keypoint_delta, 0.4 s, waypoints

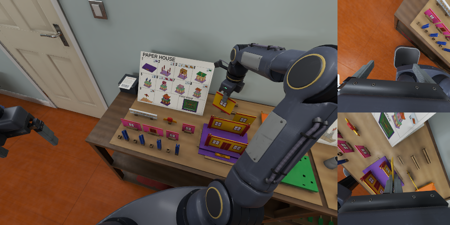R 263 509 492, 0 100 0, 70 0 72, 2. L -367 364 182, 0 100 0, 96 0 29, 110. Base. Camera 726, 0 78 63, 100 0 0

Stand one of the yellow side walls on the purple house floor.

R475471465499500510501500490 L500500500500500500500500500 B500500500
